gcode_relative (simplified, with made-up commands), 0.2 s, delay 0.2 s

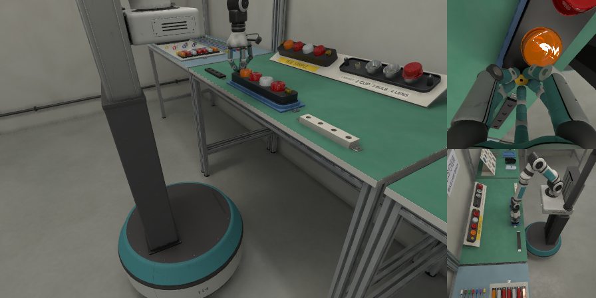R 417 156 873, 0 0 -100, -92 40 0, 21, tips 0 -18 147, 17 -6 147, 11 15 147, -11 15 147, -18 -6 147. Base. Camera -92 -882 1167, 31 79 -53, 92 -40 -6

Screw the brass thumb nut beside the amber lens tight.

G91 G1 X0.0 Y0.0 Z0.0 A0.0 B0.0 C-21.9 S4.0
M100 (thumb) 0.0 1.8 -1.7
M100 (index) -4.5 1.4 -2.8
M100 (middle) -1.9 -2.2 -2.2
M100 (ring) 1.5 -2.1 -2.2
M100 (little) 2.8 0.5 -2.3
